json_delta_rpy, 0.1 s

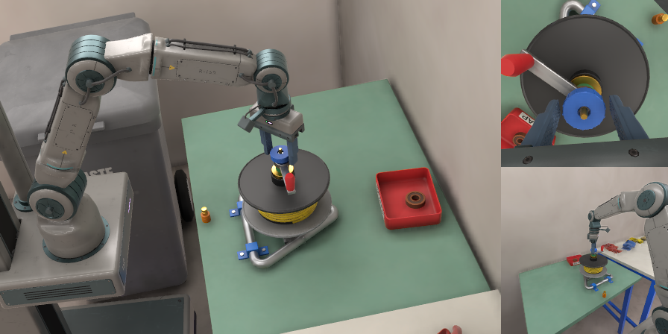R 579 -23 228, 0 0 -100, -76 65 0, 57. Camera 591 -1305 1379, -5 73 -68, 99 -5 -12

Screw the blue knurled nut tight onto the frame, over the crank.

{"arm": {"rotation": {"roll": 0.0, "pitch": 0.0, "yaw": 1.6}}}
